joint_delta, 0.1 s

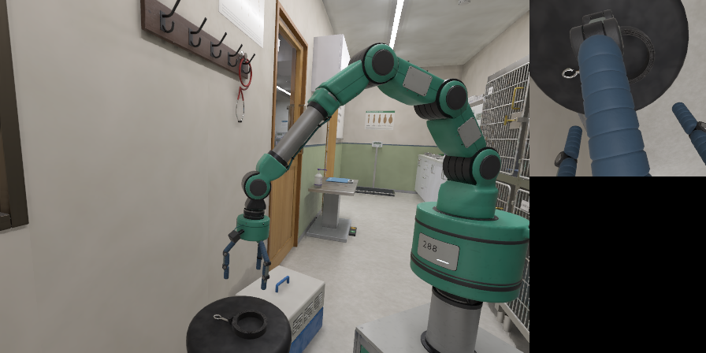R joints 11 38 26 78 2 36 93, 820 -143 708, 5 1 -100, -97 26 -5, 128. Torso joints 23. Camera 1096 588 1148, -39 -91 -15, -92 39 3

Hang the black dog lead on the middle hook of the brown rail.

R480539494468488517509500
